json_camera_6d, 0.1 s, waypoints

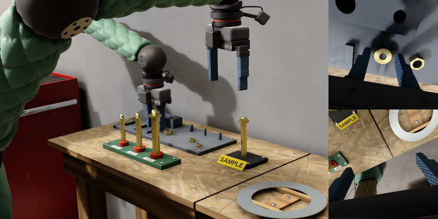R 141 -66 1223, 4 97 26, 44 21 -87, 110. L -27 47 1722, 4 97 26, 65 17 -74, 44. Camera 506, -5 -97 -26
{"right": {"position": [0.141, -0.066, 1.223], "rotation": [0.898, -0.150, 0.413, 0.437, 0.213, -0.874], "gripper": 0.110}, "left": {"position": [-0.027, 0.047, 1.722], "rotation": [0.760, -0.200, 0.619, 0.648, 0.167, -0.743], "gripper": 0.044}}

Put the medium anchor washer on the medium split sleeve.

{"right": {"position": [0.141, -0.066, 1.223], "rotation": [0.898, -0.151, 0.413, 0.437, 0.212, -0.874], "gripper": 0.110}, "left": {"position": [-0.027, 0.047, 1.721], "rotation": [0.758, -0.200, 0.621, 0.651, 0.167, -0.740], "gripper": 0.004}}
